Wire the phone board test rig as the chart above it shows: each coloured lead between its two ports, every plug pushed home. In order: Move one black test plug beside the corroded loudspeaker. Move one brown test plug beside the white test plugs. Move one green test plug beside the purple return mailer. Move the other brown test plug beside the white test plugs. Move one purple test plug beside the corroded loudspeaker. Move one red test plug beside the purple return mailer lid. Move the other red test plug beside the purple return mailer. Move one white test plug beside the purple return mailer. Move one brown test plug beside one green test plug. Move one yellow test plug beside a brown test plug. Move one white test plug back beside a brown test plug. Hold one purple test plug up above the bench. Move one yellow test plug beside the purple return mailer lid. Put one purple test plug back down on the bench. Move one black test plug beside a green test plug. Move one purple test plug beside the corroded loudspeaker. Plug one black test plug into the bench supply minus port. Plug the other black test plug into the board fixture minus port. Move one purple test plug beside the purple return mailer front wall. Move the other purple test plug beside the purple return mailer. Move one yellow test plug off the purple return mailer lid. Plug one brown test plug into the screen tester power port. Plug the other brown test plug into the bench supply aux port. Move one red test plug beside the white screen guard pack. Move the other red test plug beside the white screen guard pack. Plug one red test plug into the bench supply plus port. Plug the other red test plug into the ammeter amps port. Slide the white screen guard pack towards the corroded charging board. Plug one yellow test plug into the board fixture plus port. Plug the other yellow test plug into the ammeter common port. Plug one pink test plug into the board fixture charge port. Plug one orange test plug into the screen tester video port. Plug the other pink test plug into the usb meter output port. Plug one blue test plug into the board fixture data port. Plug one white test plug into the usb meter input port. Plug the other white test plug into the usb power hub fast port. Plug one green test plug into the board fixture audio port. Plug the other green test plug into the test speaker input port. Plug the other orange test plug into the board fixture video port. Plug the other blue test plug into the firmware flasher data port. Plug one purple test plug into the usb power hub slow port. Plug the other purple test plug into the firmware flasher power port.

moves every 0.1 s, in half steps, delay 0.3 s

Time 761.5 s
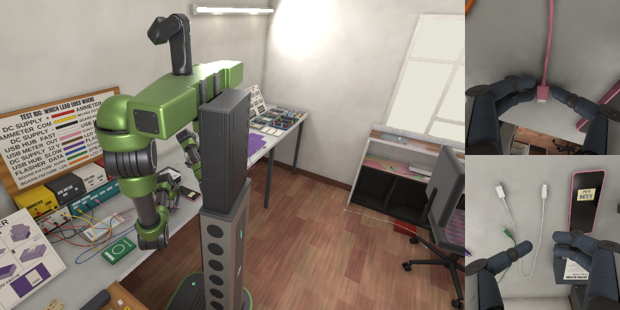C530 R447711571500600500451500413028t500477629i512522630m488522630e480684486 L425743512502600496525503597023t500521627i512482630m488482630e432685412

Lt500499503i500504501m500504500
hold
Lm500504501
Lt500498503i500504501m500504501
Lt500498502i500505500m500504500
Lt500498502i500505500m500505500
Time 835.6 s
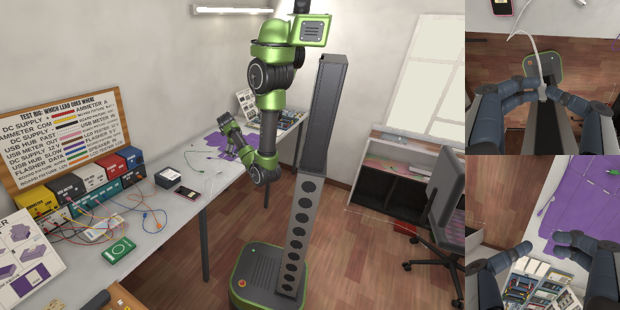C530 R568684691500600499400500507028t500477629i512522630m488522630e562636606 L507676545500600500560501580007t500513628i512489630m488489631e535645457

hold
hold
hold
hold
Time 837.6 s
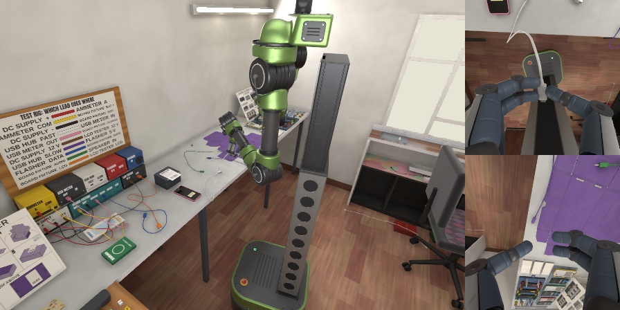C530 R559690679494599513404491525027t500477629i512521630m488521630e566641595 L509676546500600500560500580007t500513628i512489630m488489631e538645460

R404548369509562537500
R400548366501568536500
R398546366492572533500
R396546368481574526500
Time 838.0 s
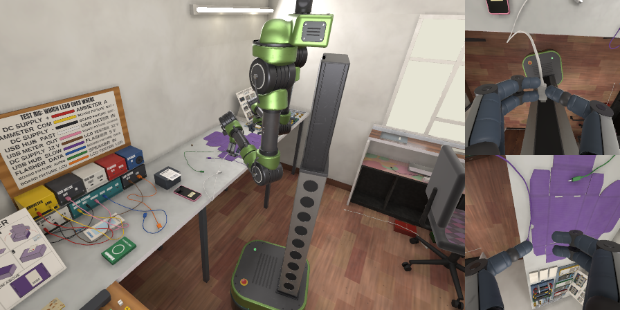C530 R546697662485595527414474544027t500477629i512521630m488521630e570645575 L509676546500600500560500580007t500513628i512489630m488489631e538645460

R396546368471574519500
R398544370465572508500
R402544368460568499500
R404542371461564491500
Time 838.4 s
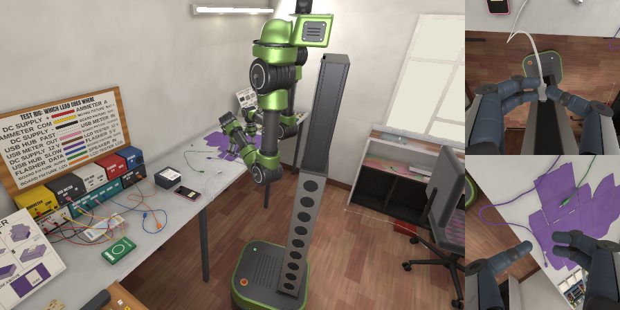C530 R527706639481593533448462576027t500477629i512521630m488521630e576645563 L509676546500600500560500580007t500513628i512489630m488489631e538645460

R403542373463560487500
R401542376469558488500
R399544378475558489500
R401546378481558493500
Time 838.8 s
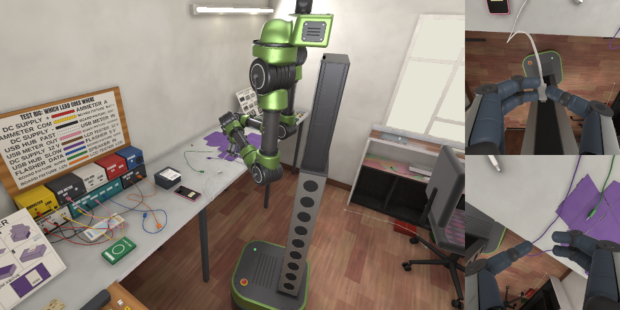C530 R511713618492598519481480596027t500477629i512521630m488521630e576645565 L509676546500600500560500580007t500513628i512489630m488489631e538645460

R402546383486556496500
R409544390490552501500
R420544403494546503500
R439542424496536503500
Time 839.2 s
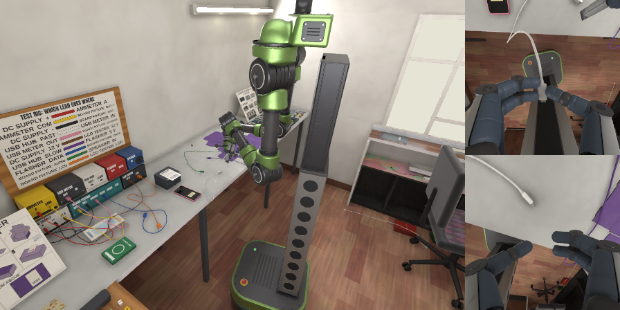C530 R496721598504600507512492599027t500477629i512521630m488521630e570645570 L509676546500600500560500580007t500513628i512489630m488489631e538645460

R457540446498526504500
R476528471
hold
hold
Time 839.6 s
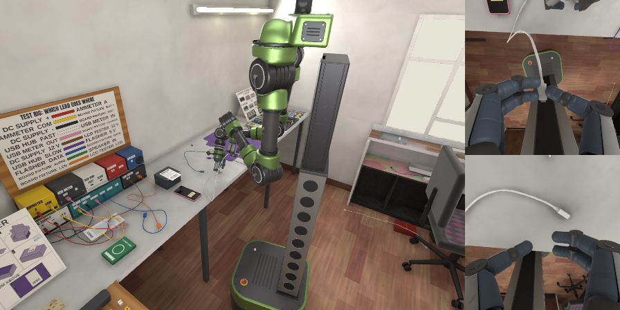C530 R484727584506600503534495594027t500477629i512521630m488521630e565645572 L509676546500600500560500580007t500513628i512489630m488489631e538645460

R500502498
R500500498
hold
hold
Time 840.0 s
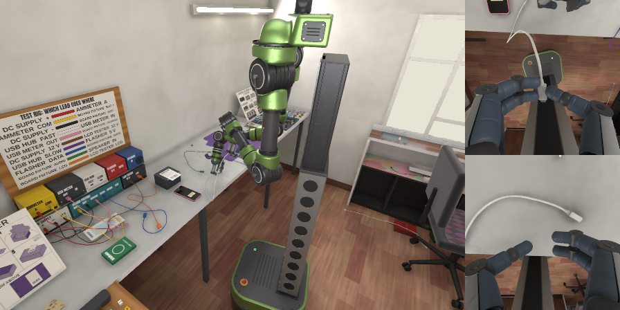C530 R481731580505600502540496592027t500477629i512521630m488521630e564645572 L509676546500600500560500580007t500513628i512489630m488489631e538645460

hold
hold
hold
R502500502
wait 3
R501488504500492500500
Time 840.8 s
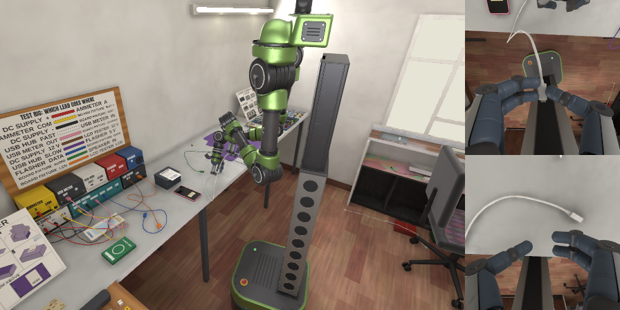C530 R481731580504600502540496592027t500477629i512521630m488521630e563645572 L509676546500600500560500580007t500513628i512489630m488489631e538645460

R504478513500482500500
R507476523500466500500
R510482534500450500500
R511490544500434500500
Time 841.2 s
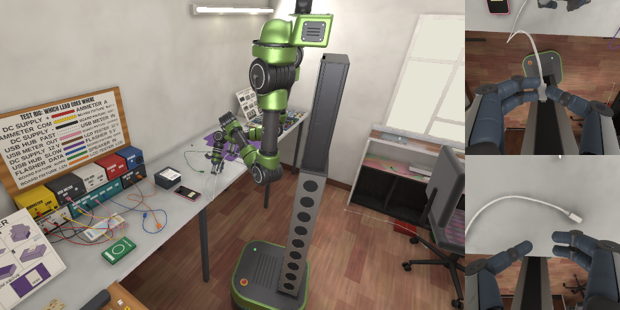C530 R481730581504600502538496592027t500477629i512521630m488521630e563645572 L509676546500600500560500580007t500513628i512489630m488489631e538645460

R511494552500424500500
R515498556500418500500
R515498556500416500500
R516502550500422498500
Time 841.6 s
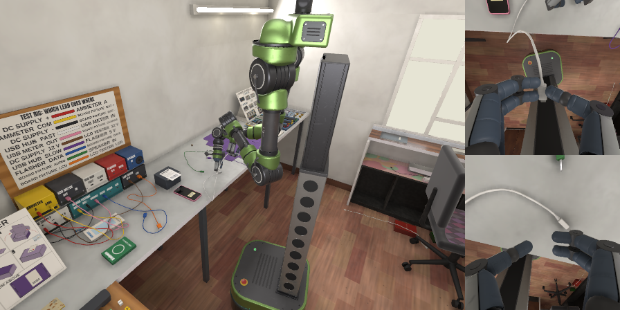C530 R482728586503600503511496599027t500477629i512521630m488521630e561644573 L509676546500600500560500580007t500513628i512489630m488489631e538645460

R514504544502430498500
R510514534502446498500
R507520523500462498500
R504518513500478500500
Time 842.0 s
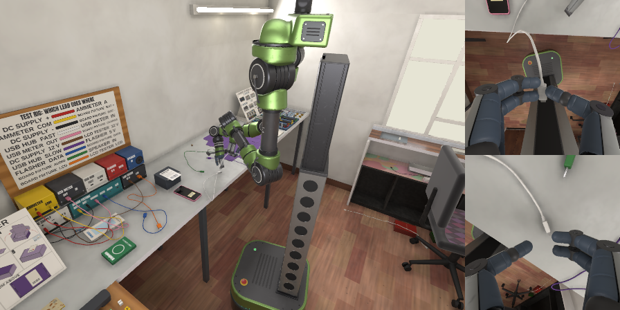C530 R484728595501600504471496595027t500477629i512521630m488521630e554643577 L509676546500600500560500580007t500513628i512489630m488489631e538645460

hold
hold
hold
hold
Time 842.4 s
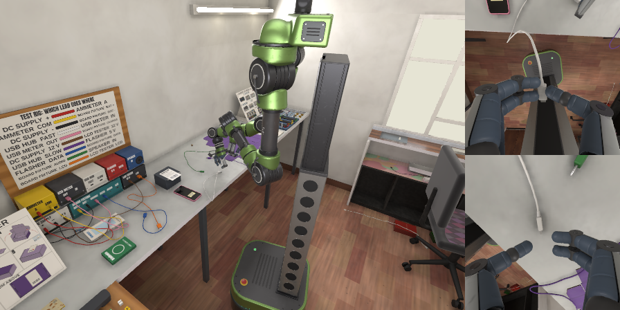C530 R486731600500600505447496584027t500477629i512521630m488521630e549642579 L509676546500600500560500580007t500513628i512489630m488489631e538645460

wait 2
L485500494503514506500
L465500487504526513500
L438502480507538523500
L417502473506542529500
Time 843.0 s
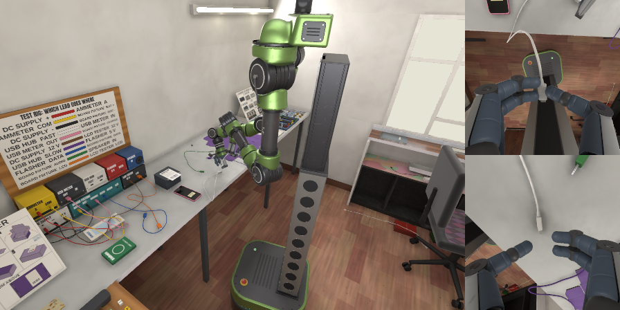C530 R486731600500600505446496584027t500477629i512521630m488521630e549642579 L509676546500600500560500580007t500513628i512489630m488489631e538645460

L399502469508546533500
L389502466508548535500
L384504465507552537500t500495498i500505498m500505497
L382504463507556539500t500494497m500506496
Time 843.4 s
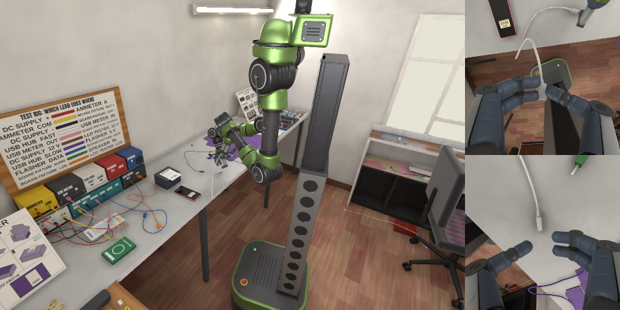C530 R486731600500600505446496584027t500477629i512521630m488521630e549642579 L498677543488599505574506567007t500513628i512489630m488489631e538645461

L382504463507560541500i500506497
L384504461505560541500t500493497m500507497
L389508457501560540500
L391512454495560540500
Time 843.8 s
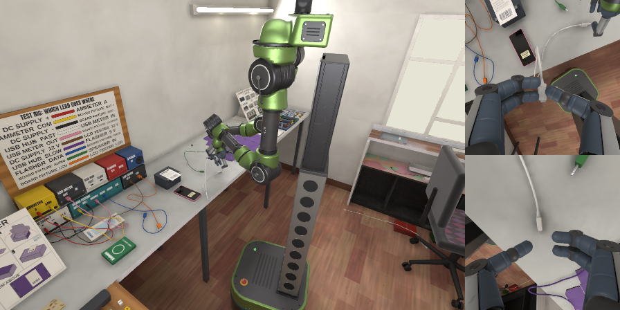C530 R486731600500600505446496584027t500477629i512521630m488521630e549642579 L478677538471594516588520543007t500513628i512489631m488489631e538645463

L394514448489560541500
L394516446480558542500
L397518440473558539500
L399518439465558538500
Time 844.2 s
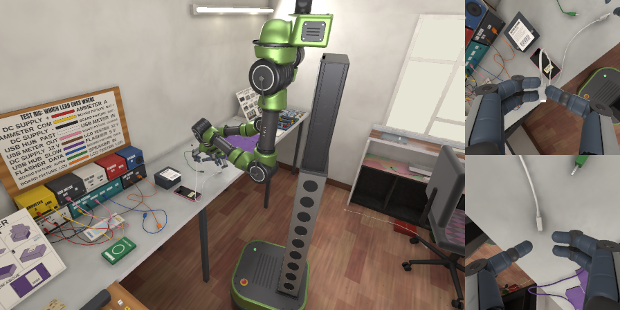C530 R486731600500600505446496584027t500477629i512521630m488521630e549642579 L459679532459586529591539512006t500512628i512489630m488489631e535645465

L399516437458560531500
L399514437452560526500
L399514439450558516500
L401516441449556508500
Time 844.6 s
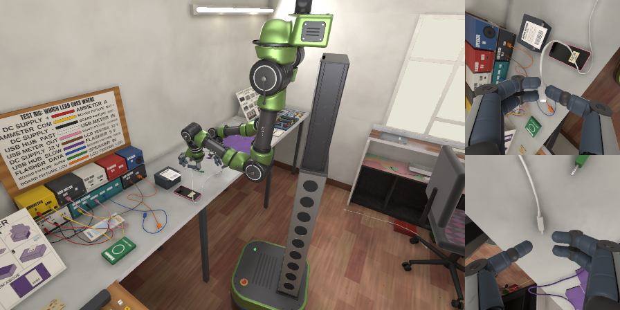C530 R486731600500600505446496584027t500477629i512521630m488521630e549642579 L442682522451581532579557477006t500512628i512489630m488489631e531645468

L408526444450554498500
L416540445451552488500
L426556448454550478500
L435570453459548473500
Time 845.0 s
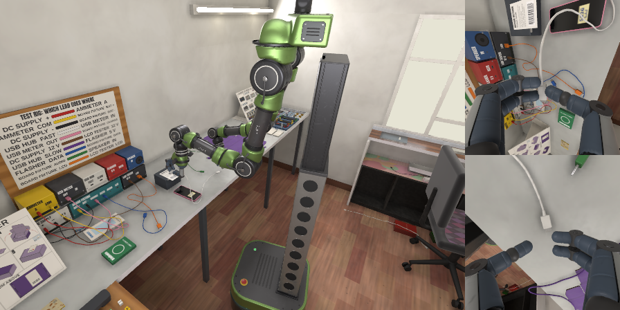C530 R486731600500600505446496584027t500477629i512521630m488521630e549642579 L426685512454585526560551439006t500512628i512489630m488489631e520644472

L445580459466546467500
L453586462470544466500
L462588465474538466500
L472584466478534469500
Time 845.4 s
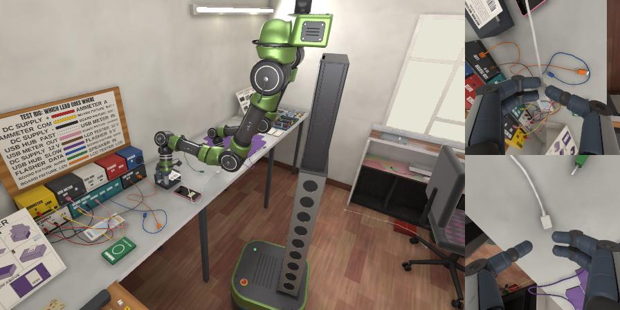C530 R485731600500600505446496584027t500477629i512521630m488521630e549642579 L414695504471594515543527414006t500512628i512489630m488489631e505639478

L479572473481528473500
L485556478485522478500
L492534485
L497514492495506493500
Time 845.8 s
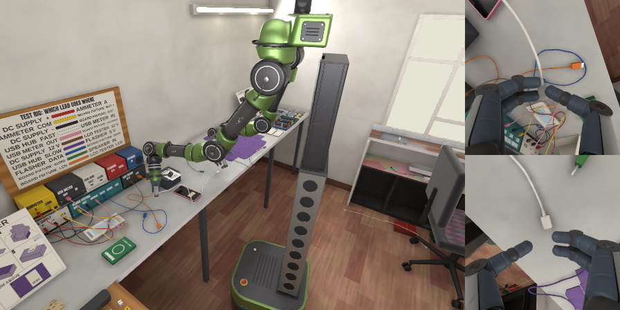C530 R485731600500600505446496584027t500477629i512521630m488521630e550642579 L408709498492600505527507404006t500512628i512489630m488489631e488631483

hold
Lt500495498i500505498m500505497
L504498499
hold
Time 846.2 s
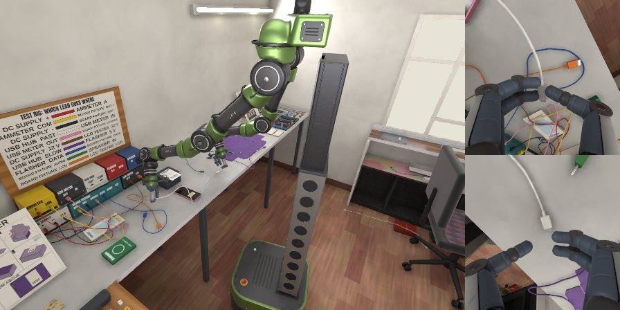C530 R485731600500600505446496584027t500477629i512521630m488521630e550642579 L406715496500600500520500402006t500512628i512489630m488489631e476621486

hold
hold
hold
L504496499
hold
